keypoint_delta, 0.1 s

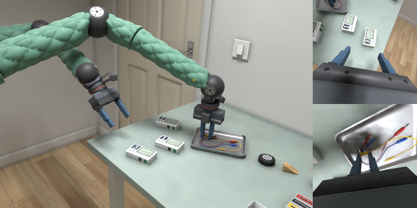R 218 563 962, 0 100 0, 88 0 -47, 21. L -123 483 929, 60 71 -37, -53 0 -85, 82. Camera 592, 1 41 91, 100 -3 0

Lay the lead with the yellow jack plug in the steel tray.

R497509500510501495490501506 L500500500
